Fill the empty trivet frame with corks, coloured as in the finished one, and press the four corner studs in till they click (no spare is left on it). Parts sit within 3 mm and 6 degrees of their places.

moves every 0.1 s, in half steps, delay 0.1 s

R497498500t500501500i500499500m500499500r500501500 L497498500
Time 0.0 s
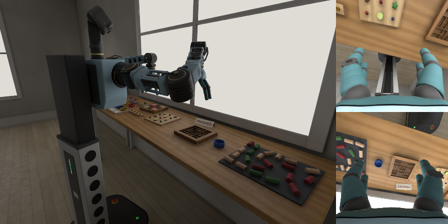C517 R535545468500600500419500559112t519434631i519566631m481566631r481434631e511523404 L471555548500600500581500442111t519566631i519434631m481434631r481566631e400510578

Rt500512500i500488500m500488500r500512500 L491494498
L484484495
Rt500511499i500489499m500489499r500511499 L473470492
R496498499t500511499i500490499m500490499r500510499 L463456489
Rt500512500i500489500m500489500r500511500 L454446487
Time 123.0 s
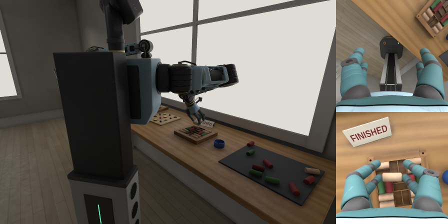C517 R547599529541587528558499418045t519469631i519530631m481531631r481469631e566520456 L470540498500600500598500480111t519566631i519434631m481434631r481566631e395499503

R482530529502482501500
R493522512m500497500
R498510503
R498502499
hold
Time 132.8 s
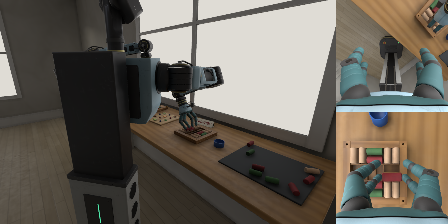C517 R534601505532586461423500436045t519470631i519531631m481531631r481469632e554524467 L470540498500600500598500480111t519566631i519434631m481434631r481566631e395499503

R498504499
R500500497
hold
hold
hold
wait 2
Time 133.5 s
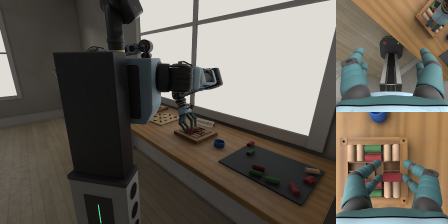C517 R533603506532587461423500436045t519470631i519531631m481531632r481469631e553525467 L470540498500600500598500480111t519566631i519434631m481434631r481566631e395499503

Rm500496500
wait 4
R500508497m500497499
R501516496501498498500
R502522497
R501522498
R500516497
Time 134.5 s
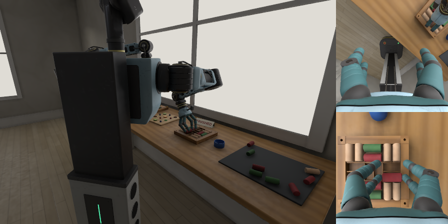C517 R534606506532587462424500435045t519470631i519531631m481531631r481469631e553526467 L470540498500600500598500480111t519566631i519434631m481434631r481566631e395499503

R500510497t500494500i500505500m500502499r500497500
Rm500503500r500496500
R498502499m500504500r500496500
Rr500497500
Rm500503500
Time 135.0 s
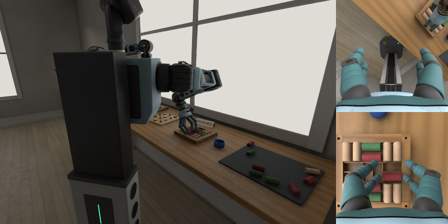C517 R534608506533587462424500435055t519464631i519535631m481534631r481466631e553527468 L470540498500600500598500480111t519566631i519434631m481434631r481566631e395499503

Ri500501500
Rr500499500
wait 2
R498482499
R501464496
R510448480500506500500
R523442460500512500500
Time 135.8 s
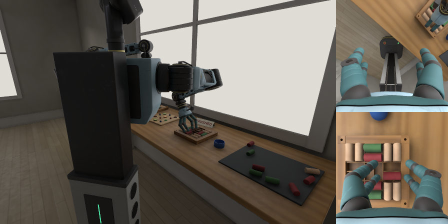C517 R534605505533587462424500435056t519464631i519536631m481536631r481464631e553526467 L470540498500600500598500480111t519566631i519434631m481434631r481566631e395499503

R541448430500520500500
R556460407497526500500
R567476390497532500500
R569488384497534500500
R570496382498534499500
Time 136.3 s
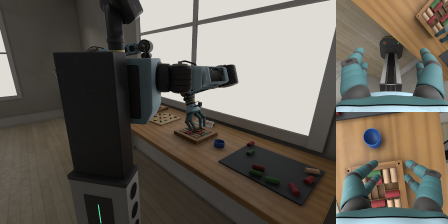C517 R544596489525587458414500449056t519464631i519536631m481536631r481464631e567520454 L470540498500600500598500480111t519566631i519434631m481434631r481566631e395499503

R570498382498534499500
R570498382498534499500
R570498382497534500500
R570498382497534500500
R570500382497534500500
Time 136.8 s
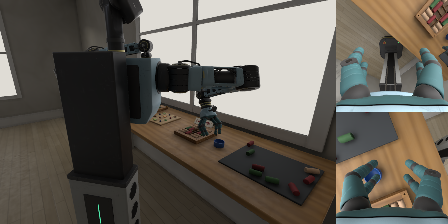C517 R559596464514587453404500472056t519464631i519536631m481536631r481464631e579520427 L470540498500600500598500480111t519566631i519434631m481434631r481566631e395499503

R570500382498534499500
R571500381498534499500
R571498381498534499500e473514371
R571498381498534499500
R569500381498534499500
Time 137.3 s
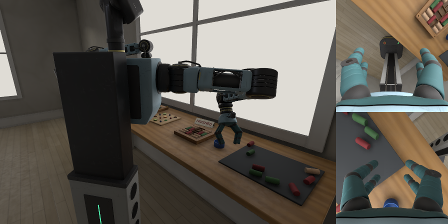C517 R575595439501587451400500497056t519464631i519536631m481536631r481464631e578521397 L470540498500600500598500480111t519566631i519434631m481434631r481566631e395499503

R569500381498534499500
R571500381498534499500e460486421
R573500382498534499500
R573504382497534498500
R572508384497532498500
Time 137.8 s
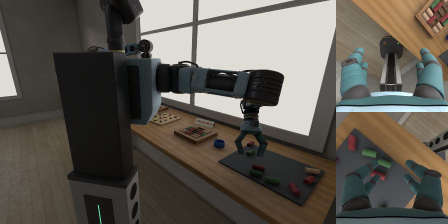C517 R590596414488587452403499523056t519464631i519536631m481536631r481464631e569521376 L470540498500600500598500480111t519566631i519434631m481434631r481566631e395500503

R563518395498528499500
R553528412500524497500e488506486
R536536440500516497500
R521536463500510497500
R509526482
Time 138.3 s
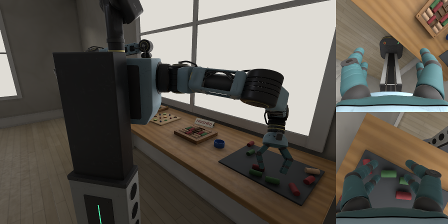C517 R601601395479587455409499540056t519464631i519536631m481536631r481464631e564520370 L470540498500600500598500480111t519566631i519434631m481434631r481566631e395500503

hold
hold
hold
R501510498
R501524498t500505500i500495500m500495500r500505500
R500530500
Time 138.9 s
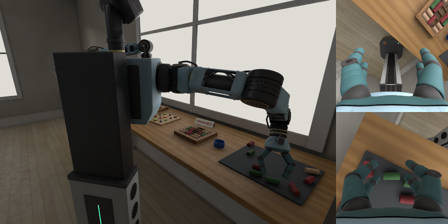C517 R602605394479587455409500541056t519464631i519536631m481536631r481464631e566521371 L470540498500600500598500480111t519566631i519434631m481434631r481566631e395499503

R500528500t500501500i500499500m500499500r500501500
R498518499t500504499i500493499m500493499r500507499
R498512499t500501500i500499500m500499500r500501500
Rt500504499i500495499m500495499r500505499
Rt500500501i500501500m500500501r500500501
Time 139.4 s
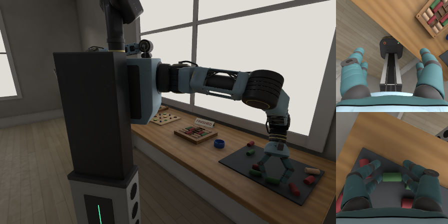C517 R602610394479587455409500541044t519469631i519530631m481531631r481469631e567522373 L470540498500600500598500480111t519566631i519434631m481434631r481566631e395499503

Rt500499500
Rt500499500
Rr500501500
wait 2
Rm500498499
Rr500501499
hold
Rr500502499
R498496499
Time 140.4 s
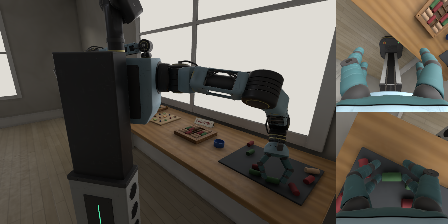C517 R602610394479587455409500541045t519469631i519530631m481531631r481468631e567522373 L470540498500600500598500480111t519566631i519434631m481434631r481566631e395499503

R498484499
R497468500r500502500e493500490
R489448511500496500500m500498500e488496483
R479436527500492500500e488492483
R460438555500482500500e496492495
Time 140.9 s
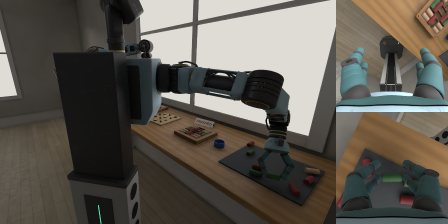C517 R602604395480587455408500540045t519469631i519530631m481531631r481469631e566521371 L470540498500600500598500480111t519566631i519434631m481434631r481566631e395500503

R446450580500474500500
R434466598499470502500
R430480608499468502500r500503500
R426492610499466502500
R426496610500466500500e541508572
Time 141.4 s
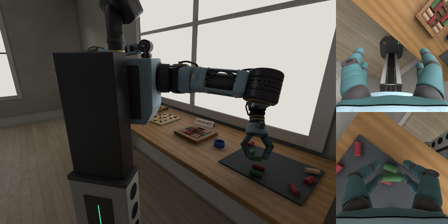C517 R591596414490587451402501521045t519469631i519530631m481531631r481469631e568520374 L470540498500600500598500480111t519566631i519434631m481434631r481566631e395500503

R426498610502466501500e540510579
R428498611502468501500m500497500e541508592
R428498611502466501500e538504605
R425500611502466501500
R426500610502466501500
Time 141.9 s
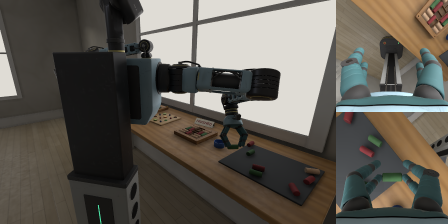C517 R576596438503586450400501496045t519469631i519530631m481531631r481469631e576521391 L470540498500600500598500480111t519566631i519434631m481434631r481566631e395500503

R426500610502468501500
R426498610502468501500
R428498611502466501500
R428498611502466501500
R428500611502466501500
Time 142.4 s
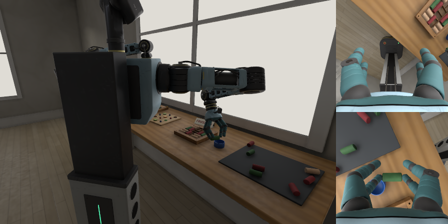C517 R561596462515586452404500471045t519469631i519530631m481531631r481469631e580521419 L470540498500600500598500480111t519566631i519434631m481434631r481566631e395499503

R426500610502468501500m500497500e461498629
R427500608500468500500e451498623
R427502608500466500500e439498622
R428508606502466501500e432506612
R437518595502470501500
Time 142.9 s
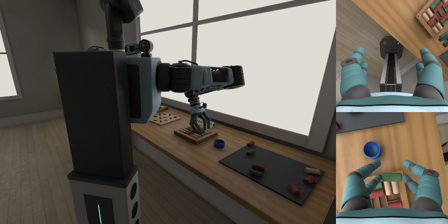C517 R547596486526586456414500449045t519469631i519530631m481531631r481469631e571521447 L470540498500600500598500480111t519566631i519434631m481434631r481566631e395499503

R448524581503476500500m500497499
R463532555503482500500
R476532532
R489522514r500503500
R495512504
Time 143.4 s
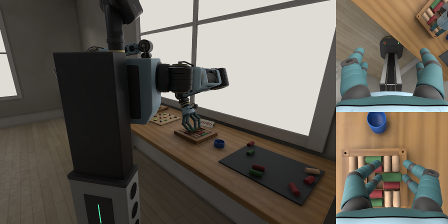C517 R538602500532586461423500437045t519469631i519530631m481531631r481469631e559524462 L470540498500600500598500480111t519566631i519434631m481434631r481566631e395499503

hold
R498500499
hold
R498500499500498500500
R500506497
R501514498500496500500
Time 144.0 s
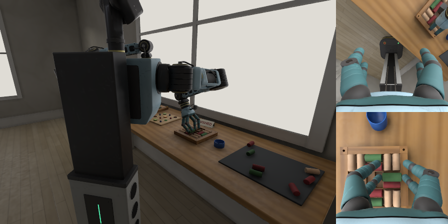C517 R538603501532587461423500436045t519469631i519530631m481531631r481469631e559525463 L470540498500600500598500480111t519566631i519434631m481434631r481566631e395499503

R501520498
R498520499
R497516498m500497500
R498510499t500495500i500506500m500503500r500498499
Rm500504500r500497499
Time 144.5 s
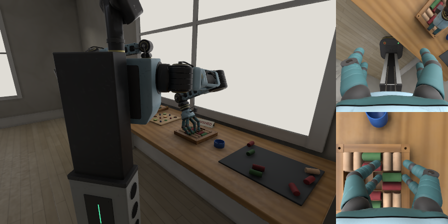C517 R538607501532586462424500435045t519469631i519531631m481531631r481469631e558527463 L470540498500600500598500480111t519566631i519434631m481434631r481566631e395499503

Rm500504500r500496499
Rt500498500m500503500r500497500
hold
hold
Rm500501500r500499500
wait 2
R500482497
R502466494
